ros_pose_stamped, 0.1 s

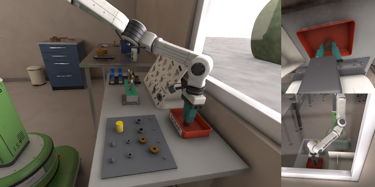R 856 -222 47, 0 0 -100, 0 -100 0, 26. Base. Camera 564 -649 395, 16 88 -45, 99 -16 3
pose: {position: {x: 0.8559, y: -0.2215, z: 0.0471}, orientation: {x: -1.000, y: 0.000, z: 0.001, w: 0.002}}
gripper: {position: 0.0264}
base: {forward: 0.0000, left: 0.0000, turn_left: 0.000}

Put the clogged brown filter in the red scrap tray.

pose: {position: {x: 0.8560, y: -0.2215, z: 0.0467}, orientation: {x: -1.000, y: 0.001, z: 0.000, w: 0.002}}
gripper: {position: 0.0404}
base: {forward: 0.0001, left: 0.0001, turn_left: 0.000}
